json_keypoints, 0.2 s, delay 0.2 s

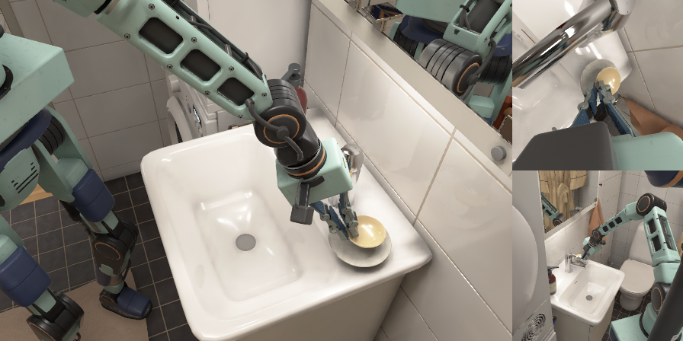R 697 85 910, 41 18 -89, 81 38 45, 6. Camera 728 -377 1520, -27 63 -73, 92 39 0
{"arm": {"points": [647.6, 63.3, 1017.4, 686.2, 80.2, 904.3, 707.5, 90.2, 916.1]}}

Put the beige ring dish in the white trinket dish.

{"arm": {"points": [649.8, 64.6, 994.0, 691.3, 83.8, 882.6, 707.4, 91.3, 891.7]}}
